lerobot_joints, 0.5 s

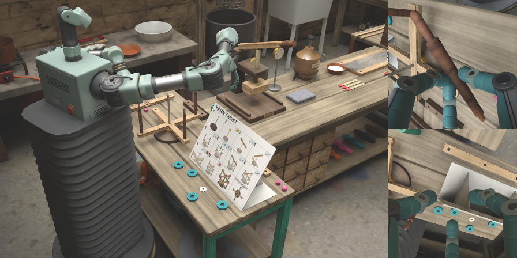R joints 106 54 -95 82 -124 122 -76, 530 -389 1094, -1 0 -100, -46 -89 0, 47, tips 0 -31 146, 27 16 147, -27 15 147. L joints 61 49 -71 115 -109 82 147, 403 111 922, -13 -54 -83, -40 79 -46, 7, tips 0 17 145, 6 -7 142, -5 -8 142. Torso joints 402. Base. Camera -811 -1298 1959, 64 52 -56, 63 -78 -1
{"right_j1.pos": 105.6, "right_j2.pos": 53.9, "right_j3.pos": -95.3, "right_j4.pos": 82.2, "right_j5.pos": -123.8, "right_j6.pos": 122.2, "right_j7.pos": -75.9, "right_grip.pos": 33, "right_thumb_x.pos": 0.0, "right_thumb_y.pos": -31.3, "right_thumb_z.pos": 146.3, "right_index_x.pos": 27.1, "right_index_y.pos": 15.9, "right_index_z.pos": 146.8, "right_middle_x.pos": -26.9, "right_middle_y.pos": 15.4, "right_middle_z.pos": 146.5, "left_j1.pos": 60.8, "left_j2.pos": 48.7, "left_j3.pos": -70.8, "left_j4.pos": 115.0, "left_j5.pos": -109.4, "left_j6.pos": 82.1, "left_j7.pos": 147.0, "left_grip.pos": 5, "left_thumb_x.pos": 0.0, "left_thumb_y.pos": 16.7, "left_thumb_z.pos": 145.4, "left_index_x.pos": 5.6, "left_index_y.pos": -7.5, "left_index_z.pos": 142.3, "left_middle_x.pos": -4.6, "left_middle_y.pos": -7.7, "left_middle_z.pos": 142.3, "t1.pos": 401.9, "forward.pos": 0.0, "left.pos": 0.0, "turn_left.pos": 0.0}

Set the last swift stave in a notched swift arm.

{"right_j1.pos": 105.6, "right_j2.pos": 53.9, "right_j3.pos": -95.3, "right_j4.pos": 82.1, "right_j5.pos": -123.8, "right_j6.pos": 122.2, "right_j7.pos": -76.0, "right_grip.pos": 33, "right_thumb_x.pos": 0.0, "right_thumb_y.pos": -31.2, "right_thumb_z.pos": 146.0, "right_index_x.pos": 26.9, "right_index_y.pos": 16.0, "right_index_z.pos": 146.2, "right_middle_x.pos": -27.1, "right_middle_y.pos": 15.7, "right_middle_z.pos": 146.6, "left_j1.pos": 53.5, "left_j2.pos": 48.1, "left_j3.pos": -58.0, "left_j4.pos": 94.4, "left_j5.pos": -80.4, "left_j6.pos": 83.0, "left_j7.pos": 145.0, "left_grip.pos": 14, "left_thumb_x.pos": 0.0, "left_thumb_y.pos": -11.3, "left_thumb_z.pos": 127.8, "left_index_x.pos": -18.3, "left_index_y.pos": 11.0, "left_index_z.pos": 119.3, "left_middle_x.pos": 19.7, "left_middle_y.pos": 10.9, "left_middle_z.pos": 119.4, "t1.pos": 401.8, "forward.pos": 0.0, "left.pos": -0.1, "turn_left.pos": 0.0}
